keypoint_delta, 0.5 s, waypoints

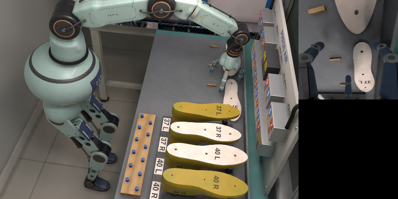R 343 1088 1128, -9 100 -1, 65 5 -76, 131, tips 0 -74 147, 64 37 147, -63 37 147. Base. Camera 1137, 0 74 68, 100 0 0

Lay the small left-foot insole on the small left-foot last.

R482515499497500504503499497t500500500i500500500m500500500 B500500500
